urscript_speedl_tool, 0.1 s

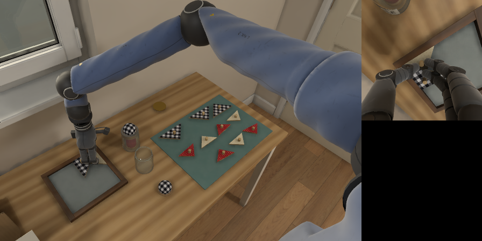R -302 894 632, 0 100 0, 12 0 -99, 8, tips 0 -17 176, 15 15 178, -15 12 177. Camera 1691, 4 72 69, 100 -6 0

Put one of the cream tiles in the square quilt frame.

speedl(in_tool([0.000, 0.000, 0.000, 0.00, 0.00, 0.00]), a=5)
rq_move(229)
set_thumb([0.000, 0.000, 0.000])
set_index([0.000, 0.000, 0.000])
set_middle([0.000, 0.000, 0.000])
